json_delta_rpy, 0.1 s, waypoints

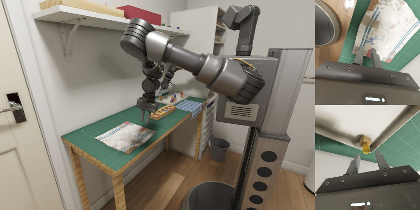R 637 -519 857, 38 22 -90, -50 86 0, 45. L 497 130 892, 20 0 -98, 98 0 20, 22. Base. Camera 158 826 1263, 33 -88 -34, -94 -35 0

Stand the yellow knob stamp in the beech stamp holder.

{"right": {"position": {"x": 1.1, "y": -1.7, "z": -26.5}, "rotation": {"roll": 0.0, "pitch": -0.1, "yaw": -0.8}, "grip": 0.42}, "left": {"position": {"x": 0.6, "y": 0.3, "z": -0.1}, "rotation": {"roll": 0.1, "pitch": 0.0, "yaw": 0.4}}}
